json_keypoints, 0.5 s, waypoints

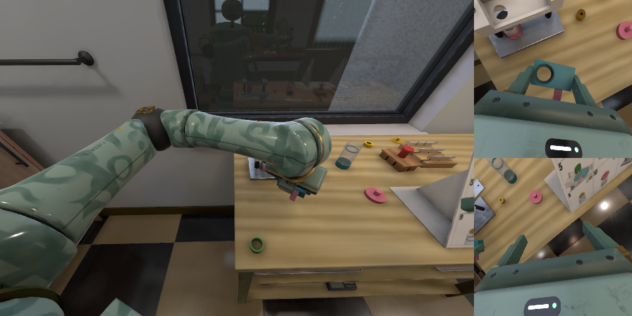R 470 -327 216, 49 -3 -87, -9 -100 -1, 110. L 512 -9 111, 46 -13 -88, -24 -97 2, 73. Base. Camera 208 31 439, 69 28 -67, 37 -93 0
{"right": {"points": [411.2, -322.5, 320.3, 475.6, -261.8, 216.5, 464.3, -391.2, 215.0]}, "left": {"points": [456.3, 6.9, 216.2, 501.2, -54.1, 112.2, 523.0, 36.2, 110.2]}, "base": [0.0, 0.0, 0.000]}

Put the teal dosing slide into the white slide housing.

{"right": {"points": [410.9, -322.4, 320.3, 475.4, -261.6, 216.5, 464.0, -391.0, 214.9]}, "left": {"points": [560.3, 19.0, 257.4, 629.7, 0.1, 152.8, 598.6, 76.9, 151.1]}, "base": [-0.1, 0.1, 0.000]}
